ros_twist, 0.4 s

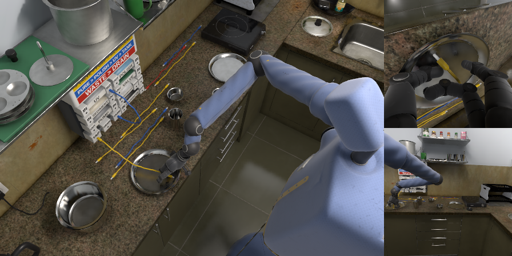R 692 40 23, 37 33 -87, 21 88 42, 5, tips 0 -21 163, 15 40 178, -15 -26 119. Base. Camera 200 567 1502, 30 -47 -83, -84 -54 0

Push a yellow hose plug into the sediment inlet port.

twist: {linear: {x: 0.000, y: 0.001, z: 0.078}, angular: {x: -0.08, y: -0.04, z: 0.10}}
gripper: {position: 0.005}
thumb: {thumb_x: 0.000, thumb_y: 0.000, thumb_z: 0.000}
index: {index_x: 0.000, index_y: 0.000, index_z: 0.000}
middle: {middle_x: 0.000, middle_y: 0.000, middle_z: 0.000}
cmd_vel: {linear: {x: 0.000, y: 0.000}, angular: {z: 0.000}}
